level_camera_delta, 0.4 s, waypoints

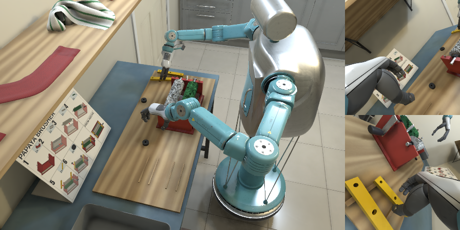R -75 1029 1344, -25 97 3, -12 0 -99, 40, tips 15 19 124, 21 74 125, 4 74 125. L -89 844 792, -23 97 13, 84 26 -48, 59, tips 15 -10 124, 21 -83 125, 4 -84 125. Base. Camera 1086, -2 71 70, 100 2 0

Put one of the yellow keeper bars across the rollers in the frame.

R499524499500498500489t500503500i500497500m500498500 L500500500t500500500i500500500m500500500 B500500500
